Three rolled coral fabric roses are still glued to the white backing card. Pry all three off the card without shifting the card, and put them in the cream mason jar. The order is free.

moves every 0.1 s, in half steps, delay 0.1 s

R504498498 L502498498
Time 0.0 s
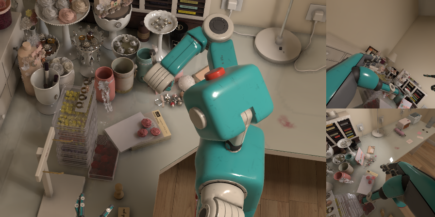C553 R509792496450569552586539532063t510492581i514569582m503570583r492570580l481569568e548752502 L473805406531484594594517471064t510508581i514431582m503430583r492430580l481431568e519799338

R504500498498500500500
R502508492490498498500
R502518482476498496500
R500530468460496495500
R499536450442494495500 L504500500
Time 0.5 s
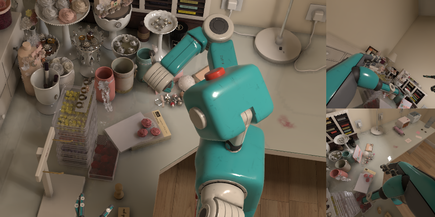C553 R509793495450572548587540530063t510492581i514569582m503570583r492570580l481569568e549753503 L473805406531484594594517471064t510508581i514431582m503430583r492430580l481431568e519799338

R497536432426494497500
R489528414410496505500
R479512402398498513500
R465484396388504524500
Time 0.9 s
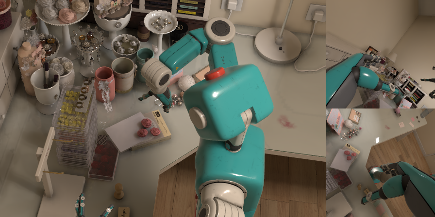C553 R508802480450587501587549509063t510492581i514569582m503570583r492570580l481569568e551758504 L474805406531484594594517471064t510508581i514431582m503430583r492430580l481431568e519799338

R447452401381516536500 L502498498
R427416425377532548500
R412388467379550556500
R404374523385570558500
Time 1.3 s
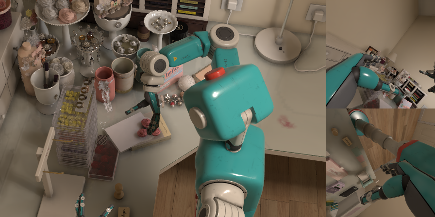C553 R496792459429547447570554454063t510492581i514569582m503570583r492570580l481569568e554765505 L473805406531484594594517471064t510508581i514431582m503430583r492430580l481431568e519799338

R405380587393590553500e524544496
R418406647403608539500e526542494
R443450693414618521500e528546490
R479502718420620499500e528544488
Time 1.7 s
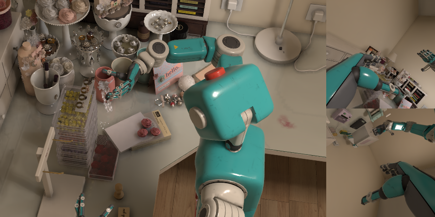C553 R475767475401486491507510401063t510492581i514569582m503570583r492570580l481569568e560774504 L473805406531484594594517471064t510508581i514431582m503430583r492430580l481431568e519799338

R515554714426614479500e526542486
R545602689429602461500e526542484
R570632647431584447500e524540482
R585644601431566441500e522534482
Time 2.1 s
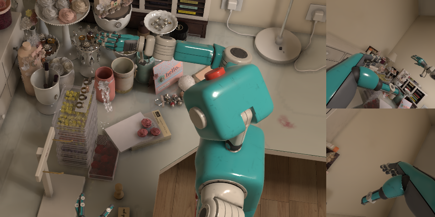C553 R476777521428514568432468434063t510492581i514569582m503570583r492570580l481569568e566783502 L474805406531484594594517471064t510508581i514431582m503430583r492430580l481431568e519799338

R589642557433546441500e518530482
R586628521437530445500e516526484
R578606495443516453500e514522486
R564582481450508463500e510516488
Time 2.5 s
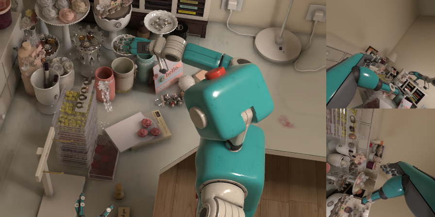C553 R492804536468564570405479475063t510492581i514569582m503570583r492570580l481569568e570789498 L474805406531484594594517471064t510508581i514431582m503430583r492430580l481431568e519799338

R550560475460502473500e508512490
R536540476470500482500e506506494
R522522484482500490500e502506496
R512508492492500496500e500502498
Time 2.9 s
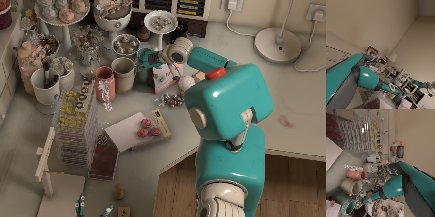C553 R506822531491590543401498484063t510492581i514569582m503570583r492570580l481569568e573792495 L474805406531484594594517471064t510508581i514431582m503430583r492430580l481431568e519799338

hold
hold
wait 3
R502496496
R504496496
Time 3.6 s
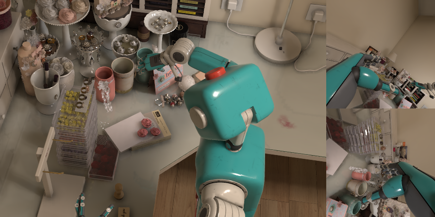C553 R507823530493591540401499484063t510492581i514569582m503570583r492570580l481569568e573793495 L474805406531484594594517471064t510508581i514431582m503430583r492430580l481431568e519799338

hold
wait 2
R502500496 L502500498
R502506496e496510500 L502508498e498508500
R502516498e496524500 L502518498e496518500
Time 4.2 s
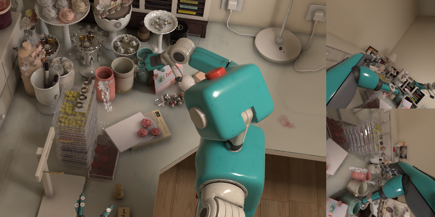C553 R507823530493591540401499484063t510492581i514569582m503570583r492570580l481569568e573793495 L473805406531484594594517471064t510508581i514431582m503430583r492430580l481431568e519799338

R502528498e494536500 L502528498e496528500
R502538498e494544498 L502538498e496536500
R502546498e494548498 L502548498e496542502
R502552498e494550498 L502552498e496546504
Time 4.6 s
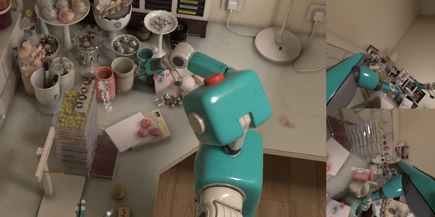C553 R507829530493591540401499484063t510492581i514569582m503570583r492570580l481569568e573800494 L474812406531484594594517471064t510508581i514431582m503430583r492430580l481431568e518804338

R502546498e496548498 L502548498e498544502
R502540498e496546500 L502542496e498542500
R502540498e496544500 L502540496e498542498
R502542498e496546500 L502542498e496542500
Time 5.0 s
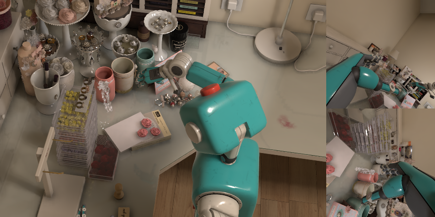C553 R507838530493591540401499484063t510492581i514569582m503570583r492570580l481569568e572810494 L473821406531484594594517471064t510508581i514431582m503430583r492430580l481431568e518813338

R502542498e496546500 L502544498e496542500
R502542498e496546500 L502544498e498544500
R502540498e496544500 L502540498e498542500
R502538498e496542500 L502538498e498540498
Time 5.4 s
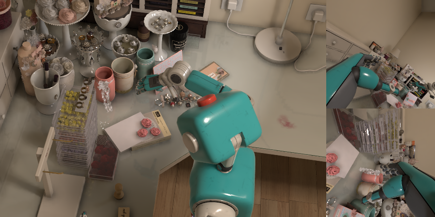C553 R507849530493591540401499484063t510492581i514569582m503570583r492570580l481569568e572820493 L473831406531484594594517471064t510508581i514431582m503430583r492430580l481431568e518822338

R502538498e496542500 L504540498e496540500
R502540498e496544500 L504542498e496542500
R502540498e496544500 L502540498e496542500
R502540498e496544500 L500540498e496542500
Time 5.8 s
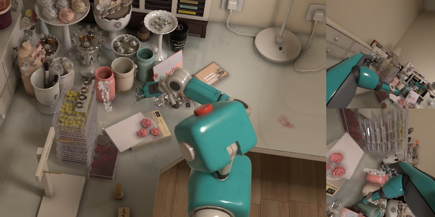C553 R507858530493591540401499484063t510492581i514569582m503570583r492570580l481569568e572829493 L474840406531484594594517471064t510508581i514431582m503430583r492430580l481431568e517831337

R502540498e496544500 L502540498e496542500
R502540498e496544500 L502540498e498542500
R502538498e496542500 L502538498e496540498
R502540498e496544500 L502540498e496540500
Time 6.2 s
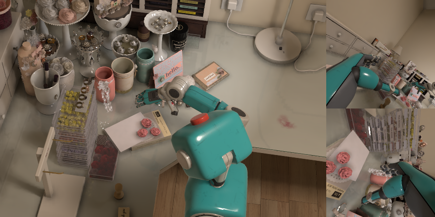C553 R507866530493591540401499484063t510492581i514569582m503570583r492570580l481569568e571839492 L473849406531484594594517471064t510508581i514431582m503430583r492430580l481431568e517840337

R502538498e496544500 L502538498e496540498
R502530498e496542502 L502532498e496538496
R502520498e496532502 L502520498e496528496
Re496518500
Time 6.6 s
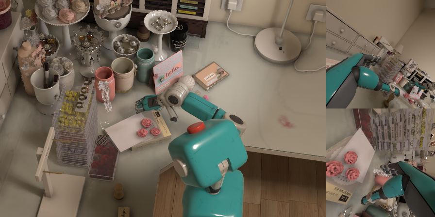C553 R507874530493591540401499484063t510492581i514569582m503570583r492570580l481569568e571848492 L473857406531484594594517471064t510508581i514431582m503430583r492430580l481431568e516848336

hold
hold
hold
R502500498
hold
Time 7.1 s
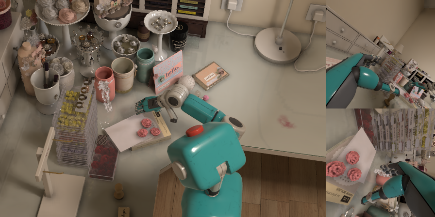C553 R507876530493591540401499484063t510492581i514569582m503570583r492570580l481569568e571850492 L473858406531484594594517471064t510508581i514431582m503430583r492430580l481431568e516849336

hold
R502498498
Re498506504 Le498508498
Re498512506 L502498498e498512494
R502498498e498518508 Le498514492
R502496498e496520508 Le496516490
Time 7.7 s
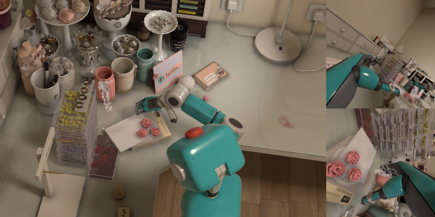C553 R507876530493591540401499484063t510492581i514569582m503570583r492570580l481569568e571851492 L473858406531484594594517471064t510508581i514431582m503430583r492430580l481431568e516851335

Re496522510 Le496518490
Re494524510 Le496520490
Re494526510 Le496522490
Re492528510 Le496524490
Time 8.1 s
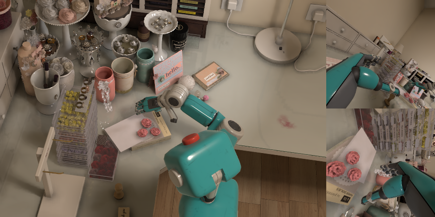C553 R507875530493591540401499484063t510492581i514569582m503570583r492570580l481569568e570856494 L473858406531484594594517471064t510508581i514431582m503430583r492430580l481431568e516854333

Re492528512 Le496524490
Re490528512 Le494524492
Re490528512 Le494524492
Re488526512 Le494524494
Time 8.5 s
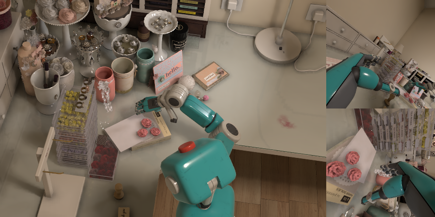C553 R507875530493591540401499484063t510492581i514569582m503570583r492570580l481569568e569862496 L473858406531484594594517471064t510508581i514431582m503430583r492430580l481431568e515859330

Re488524510 Le496524494
R502500498e490520510 L504500498e496520496
Re492516508 Le494516496
Re492512508 Le494514498
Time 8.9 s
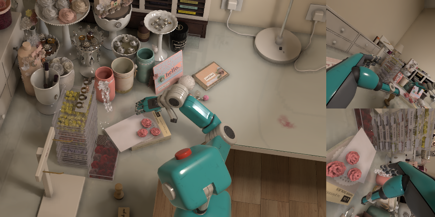C553 R507875530493591540401499484063t510492581i514569582m503570583r492570580l481569568e567868498 L474858406531484594594517471064t510508581i514431582m503430583r492430580l481431568e515864329

R502500500 L502500498
hold
hold
hold
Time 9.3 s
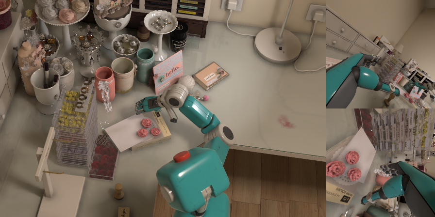C553 R507875530493591540401499484063t510492581i514569582m503570583r492570580l481569568e566869499 L474858406531484594594517471064t510508581i514431582m503430583r492430580l481431568e514865328

R500514496t500502501i500498501m500498500r500498500l500498501
R498526496t500505501i500495501m500495500r500495500l500496502
R498532496l500497502
R498532496t500505500i500495500m500495500r500495500
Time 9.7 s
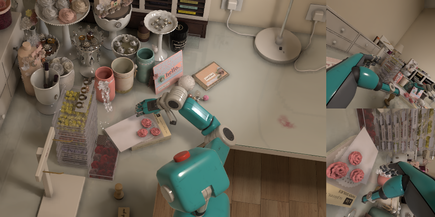C553 R507879530493591540401499484061t510495582i514566583m503567583r492567580l481566569e567870498 L474858406531484594594517471064t510508581i514431582m503430583r492430580l481431568e514865328

R498532496t500510501i500496501m500498500l500498501
R498532498t500501500i500499500m500498500
R498528498t500514500i500493500m500495500
R500524498t500497499i500501499m500499500
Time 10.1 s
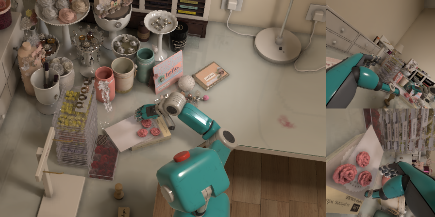C553 R506886529493591540401499484051t510502583i514562584m503564583r492563580l482564570e568873496 L474858406531484594594517471064t510508581i514431582m503430583r492430580l481431568e514865328

R502522498
R502520500
R502518500
R502516500
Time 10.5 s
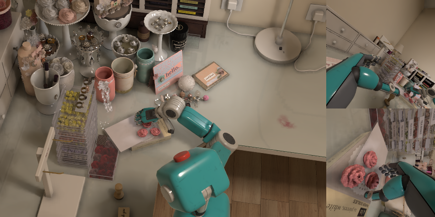C553 R506891529493591540401499484053t510500582i514563583m503563583r492563580l481564570e569875495 L474858406531484594594517471064t510508581i514431582m503430583r492430580l481431568e514865328

hold
R500502498
hold
hold
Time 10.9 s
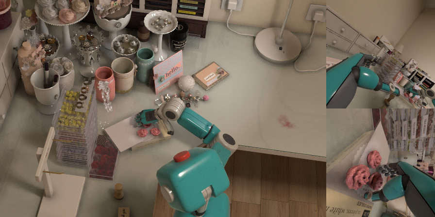C553 R506893529493591540401499484053t510500582i514563583m503563583r492563580l481564570e569875495 L474858406531484594594517471064t510508581i514431582m503430583r492430580l481431568e514865328

hold
R502500500t500506500i500495500m500495500r500495500l500498501
R502500502
Rt500506500i500495500m500495500r500495500l500497501
Rt500506500i500495500m500495500r500495500l500496501
Rt500506500i500495500m500495500r500495500l500496501
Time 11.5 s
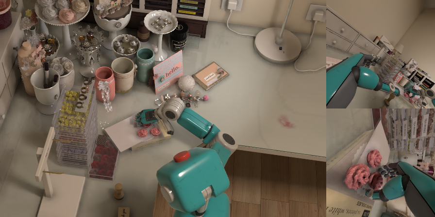C553 R506893530493591540401499484045t510504582i514559583m503559583r492559580l481562571e569875495 L474858406531484594594517471064t510508581i514431582m503430583r492430580l481431568e514865328

Ri500495500m500495500r500495500l500493501
Rt500505500i500495500m500495500r500495500l500494500
Rt500499500i500495500m500499500r500495500
Ri500495500r500495500l500496500
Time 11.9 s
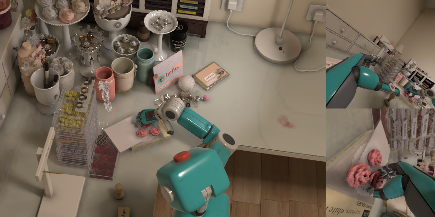C553 R506893530493591540401499484034t510509582i514553583m503553583r492553580l482554572e569875495 L474858406531484594594517471064t510508581i514431582m503430583r492430580l481431568e514865328

Rt500504500i500499500m500499500r500496500l500496500
Rt501512499i500498500m500497500
R502498498500500498500t501511499i500499500
R500498498504500494500t500507499i500497499m500497499r500498500l500498500
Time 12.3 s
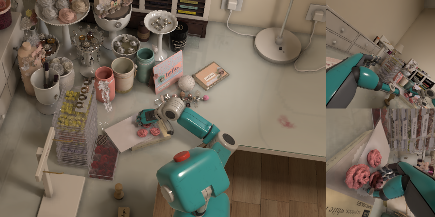C553 R506893530493591540401499484033t510509582i514551583m503553583r492548580l482550572e569875495 L474858406531484594594517471064t510508581i514431582m503430583r492430580l481431568e514865328

R500498498508500488500i500495499m500496499
R498496496510500484500
R498496496510500482500t500506499i500496500
R498496496510500484500
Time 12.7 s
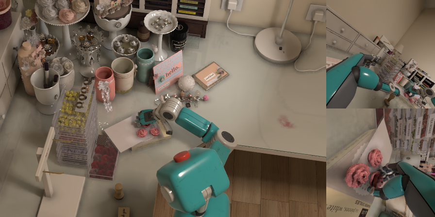C553 R505892530500590544402507484031t510510582i514551582m503552583r492547580l482548572e568873496 L474858406531484594594517471064t510508581i514431582m503430583r492430580l481431568e514865328

R500496496510500484500t500507499
R500486498
R500476498
R502462498t500508499i500496499r500499500l500499500
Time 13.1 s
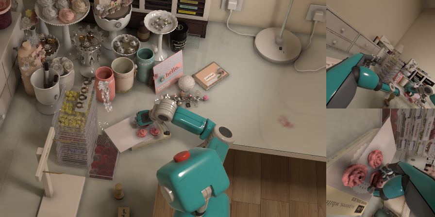C553 R505892529509586550403518485030t510511582i514551583m503552583r492546580l482548572e566870498 L474858406531484594594517471064t510508581i514431582m503430583r492430580l481431568e514865328

R502458498
R502470498m500497499
Rt500508499r500499500l500499500
hold
